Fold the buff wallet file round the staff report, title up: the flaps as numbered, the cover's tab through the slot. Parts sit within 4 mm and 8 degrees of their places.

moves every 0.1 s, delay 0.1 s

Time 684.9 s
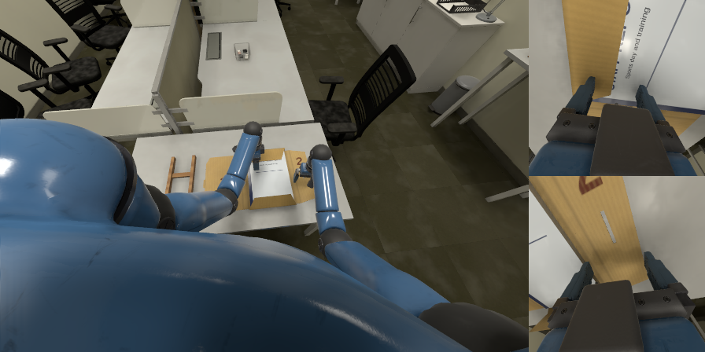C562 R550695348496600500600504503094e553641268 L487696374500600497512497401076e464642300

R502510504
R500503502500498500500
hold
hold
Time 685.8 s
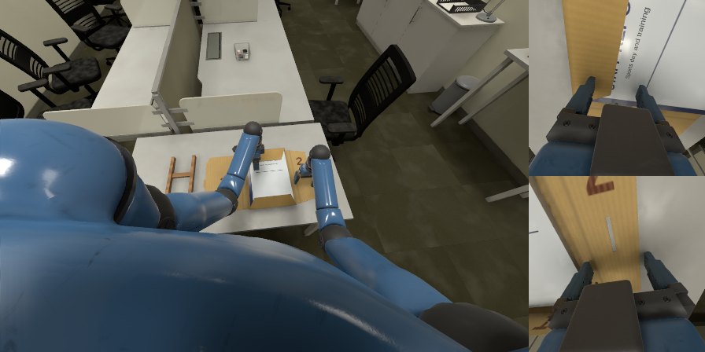C562 R550698349496600500599504512094e554640269 L487696374500600497512497401076e464642300

R498505502500501500500
R498505501
R498504500
R496503500
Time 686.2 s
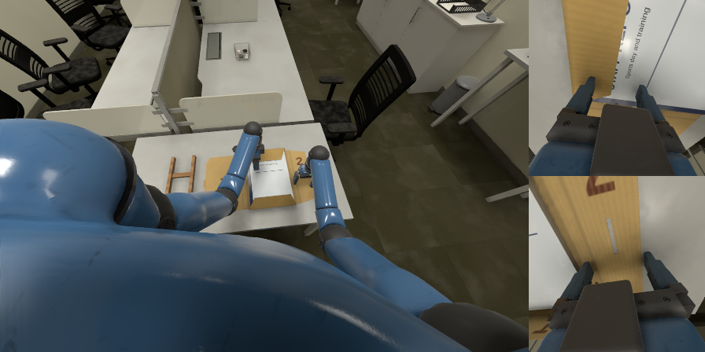C562 R550700349496600500599504511094e553640269 L487696374500600497512497401076e464642300

R493502500
hold
R496501501
R497498501
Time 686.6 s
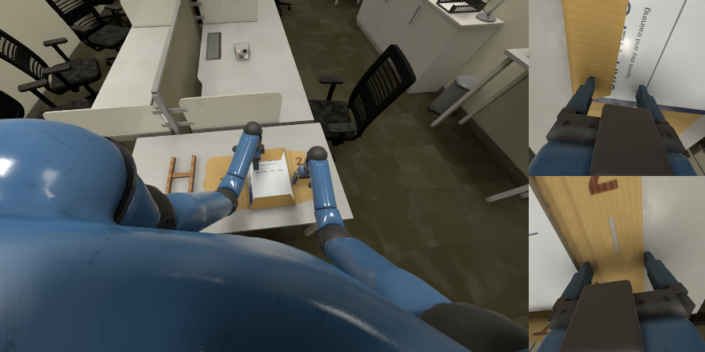C562 R548700349497600500599503511094e553640269 L487696374500600497512497401076e463642300

R497495501
R500496501
R503499502
R504503502
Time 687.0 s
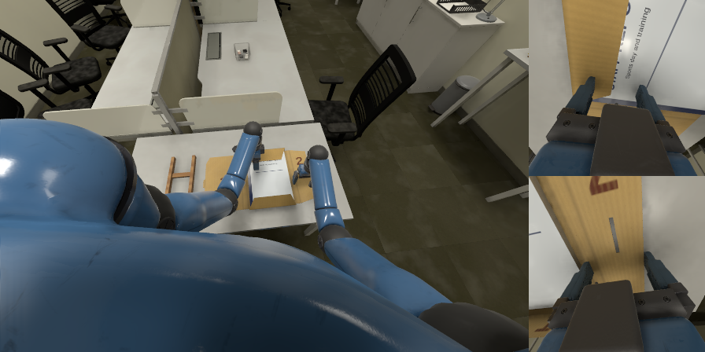C562 R549699349497600500599503511094e553640269 L487696374500600497512497401076e464642300

R501505501
R497504500
R495500500
R495495500
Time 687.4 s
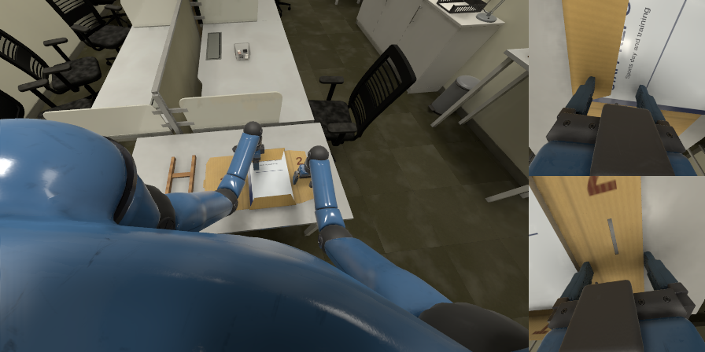C562 R549700349496600500599504511094e553640269 L487696374500600497512497401076e464642300

R496488500
R493479500499500502500
R490471499500499504500
R485467493502497506500
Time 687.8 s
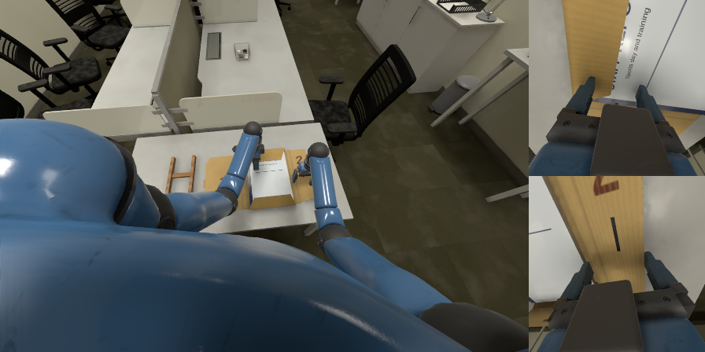C562 R546691348494600500599506511094e553640269 L487696374500600497512497401076e464642300

R482468485504494507500
R479473474506489507500
R477478465507485506500
R474484461508483504500
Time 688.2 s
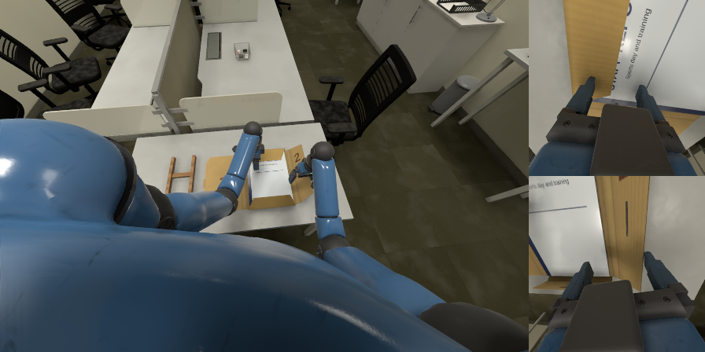C562 R539679340485599506596513524094e552643262 L487696374500600497512497401076e464642300

R472490461508482502500
R473497465508482499500
R475505471507484497500
R485516483505490493500
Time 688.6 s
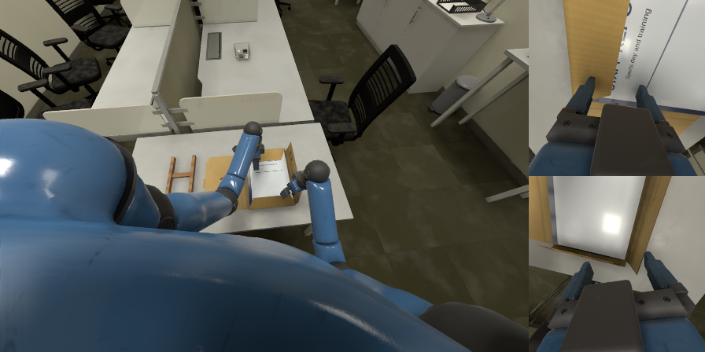C562 R527677322483597516585507552094e552649241 L487696374500600497512497401076e464642300

R496523496504497490500
R499519508503502491500
R497512517501503494500
R495508522501502495500
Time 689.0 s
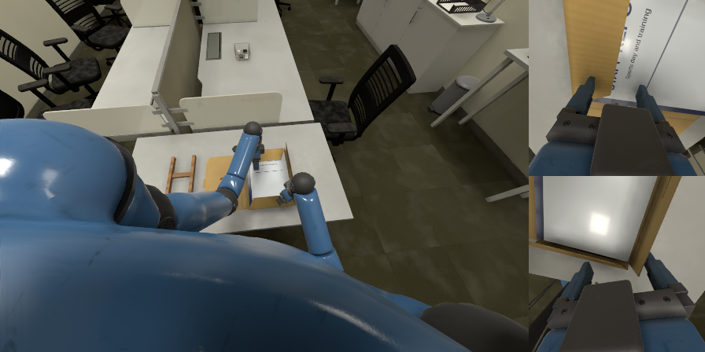C562 R525684323495598520585494553094e551650238 L487696374500600497512497401076e464642300

R495508522501502494500
R495509519502501492500
R496510516502501492500
R496508510
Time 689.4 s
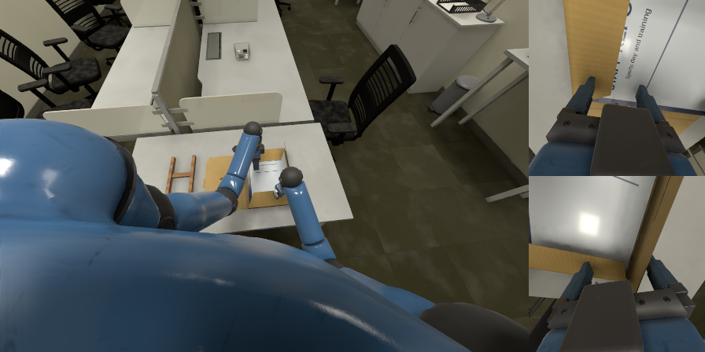C562 R523688332507597522585482550094e547648246 L487696374500600497512497401076e464642300

R495506505498500500500
R493505502495499503500
R492505500493498506500
R491505499492497509500
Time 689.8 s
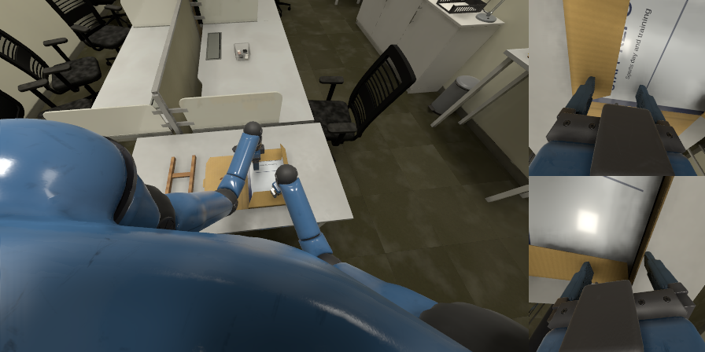C562 R521690333505598518585486551094e546647249 L487696374500600497512497401076e464642300

R492505499491496510500
R494505499491496512500
R495504499491496512500
R497503499494497508500
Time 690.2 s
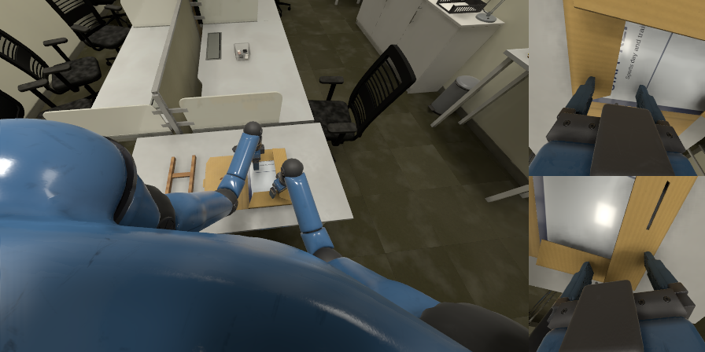C562 R518691332489599506583506556094e546646253 L487696374500600497512497401076e464642300

hold
hold
R499502499498498504500
R500502498498495507500
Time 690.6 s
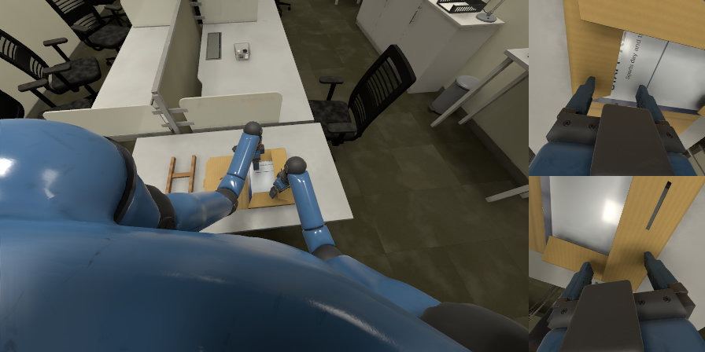C562 R518691332483598502580513558094e547646255 L487696374500600497512497401076e464642300

R502501497498491508500
R504502494498486508500 L499503499
R507502491499478508500 L496494497498498500500
R510503489501471507500 L489485495498494500500
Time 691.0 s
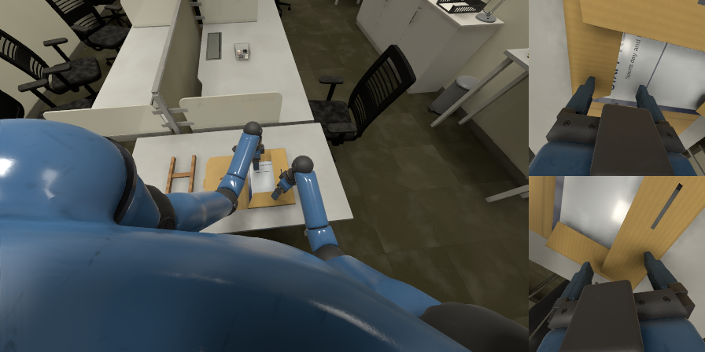C562 R519691330474596497568521570093e549646255 L487695374501600497512496401076e464642300

R512504489503468504500 L479485491498485500500
R513506489505467501500 L470492486499476500500
R514508491507467498500 L467498484500473500500
R515509493508468496500 L466500484500472501500
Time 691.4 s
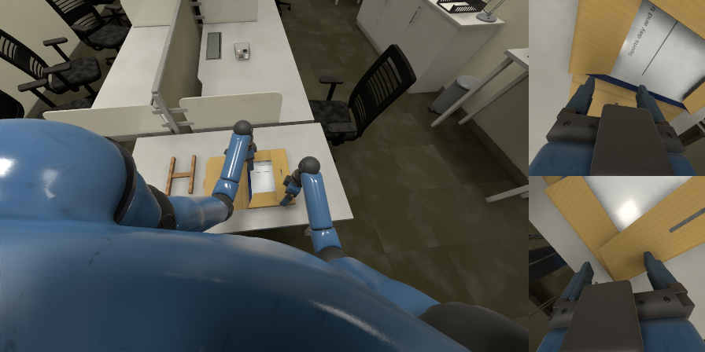C562 R525691325475596491521515597093e551647253 L475690368502600496543495410076e458645293

R514509495507471497500 L466501484500472501500
R511508497504477498500 L467501484500472500500
R507506499501487498500 L467501484500472500500
R503505499499495499500 L467501485499473501500
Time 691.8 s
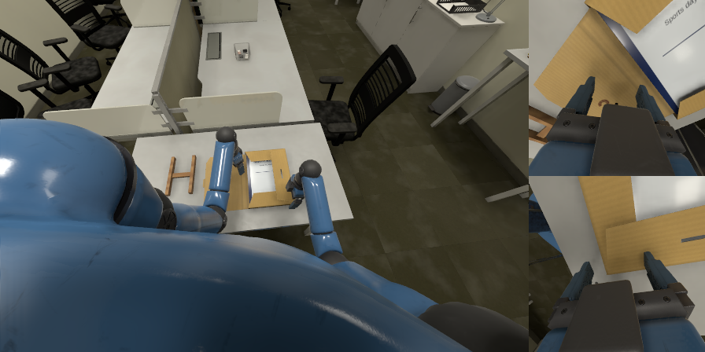C562 R529693324482598492489506599093e551647250 L460690360503600498577496436076e454648284

L466501485499473501500
L466501484500472501500
L467501484500472501500
L466501484500472500500
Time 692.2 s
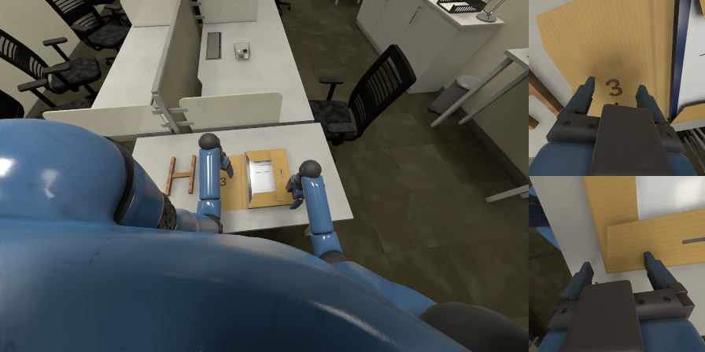C562 R529693324482598492488506599093e551647250 L447691354503600499595496469076e452649278

L465503484500473500500
L466508485500475501500
L474516491500484501500
L484522496500493501500
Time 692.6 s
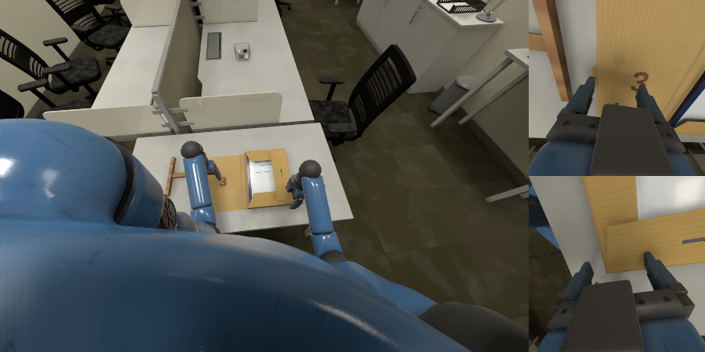C562 R529693324482598492488506599093e551647250 L432693347504600500600496508076e451650272

L492515499
L498505500
hold
hold
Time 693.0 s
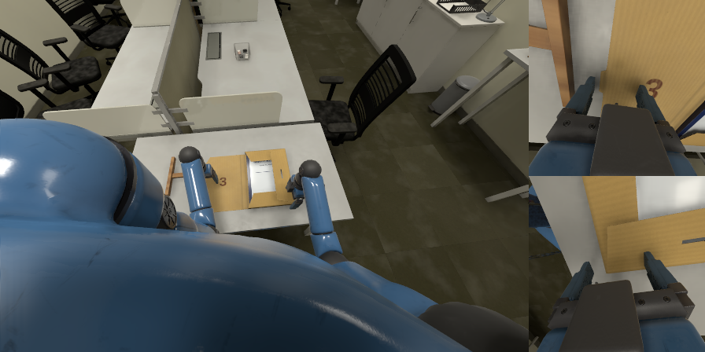C562 R529693324482598492488506599093e551647250 L429698346503600501599497511076e451650270

hold
R501505500 L501503501
L503506501
L503506501499501499500
L503504501
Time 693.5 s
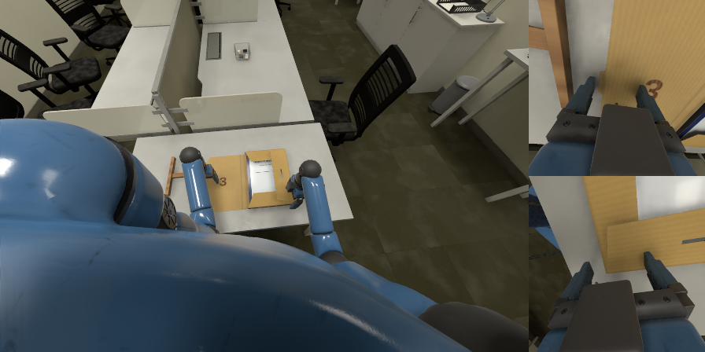C562 R529693324482598492488506599093e551647250 L429699346503600501599497511076e451650270

L505502502500500500500
L508501502
L506501501
R500505499
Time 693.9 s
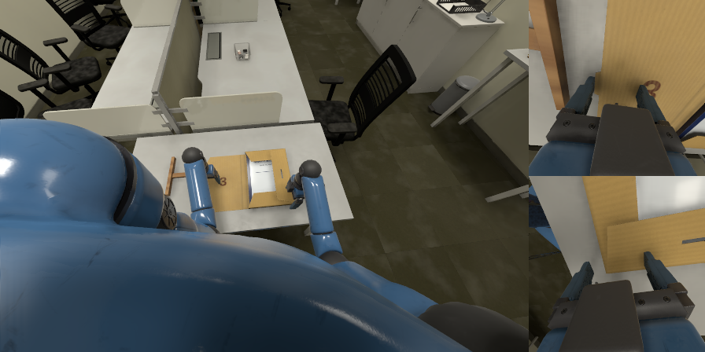C562 R530693324482598493488505599093e551647250 L431700347503600500599497510077e451650270

L504498500500500498500
L504496500500500497500
L503496500500503496500
L503497499501505496500
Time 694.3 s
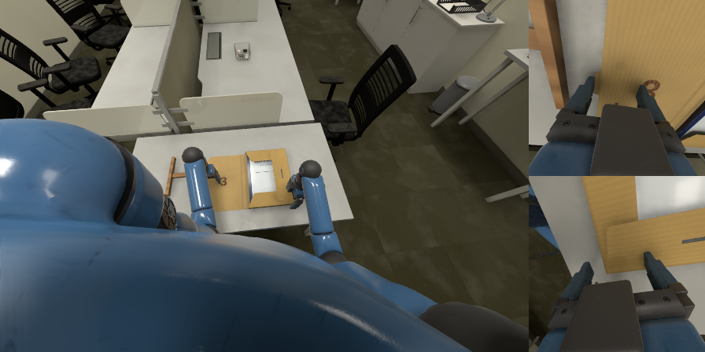C562 R530693324482598493489505599093e551647250 L431699347504600500599496510077e451650270

L503498500504503498500
R500505499 L501499500508500500500
L500500500510499500500
L500500501510499501500
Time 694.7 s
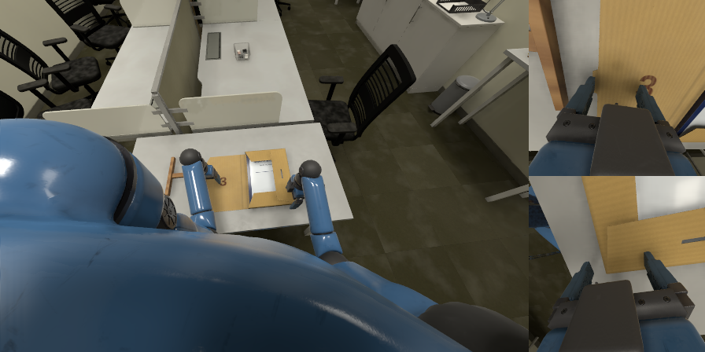C562 R529693324482598493488505599093e551647250 L432698346506600507600493506076e452650267

L500501502506498504500
L500503502500497507500
L502503502494498505500
L503502502491498502500
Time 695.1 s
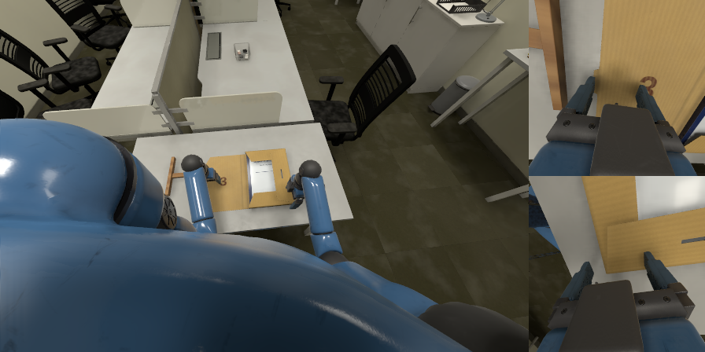C562 R529693324482598493488505599093e551647250 L432699346499599514600500509076e453650263

L505501502490498500500
L506501501491500499500
L507501501494500498500
L506501501498500497500
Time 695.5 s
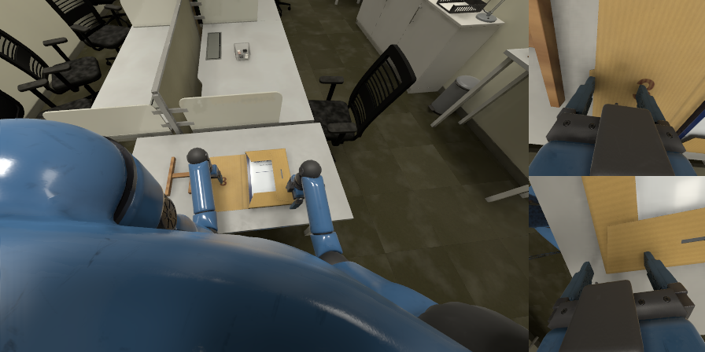C562 R529693324482598493488505599093e551647250 L434699347499600501599501510076e451650269

L504502501500500496500
L502504501500500495500
hold
hold
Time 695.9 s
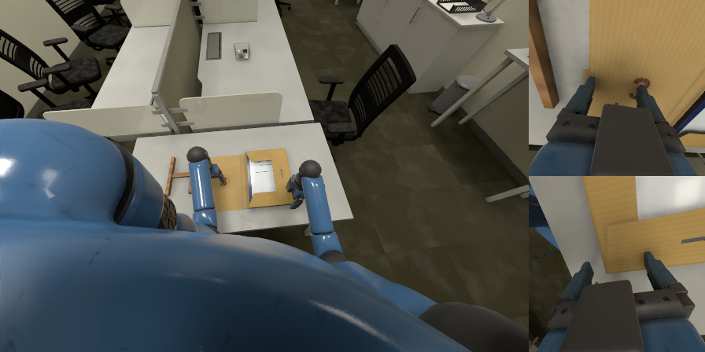C562 R529693324482598493489505599094e551647250 L436700347504600500599496510076e451650270

L499500501500500501500
L497496500500500502500
L493494500500500502500
L490494499
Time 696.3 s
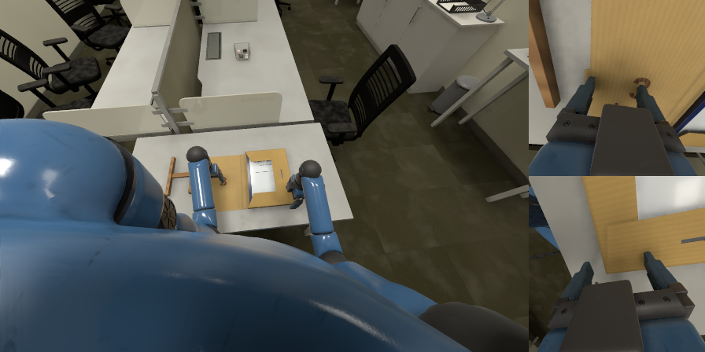C562 R529693324482598493488505599093e551647250 L435699347503600500599497511076e451650270

L489496500
L490500500500500499500
L494503500
L497504500500500499500
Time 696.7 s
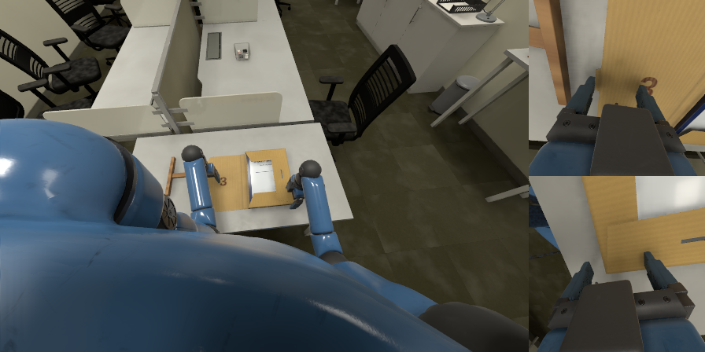C562 R529693324482598493488505599093e551647250 L431697347503600500599497511076e451650271

L499503501
hold
hold
hold
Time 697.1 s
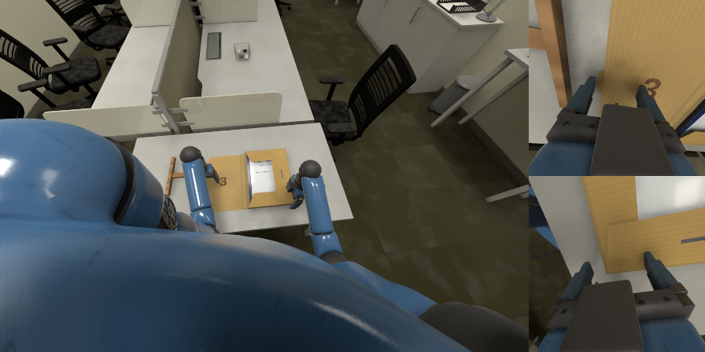C562 R529693324482598493489505599093e551647250 L430698346504600500599496511076e451650271

hold
L500503501
L500505502500501501500
L500505501
L502504501500500500500
L505502501
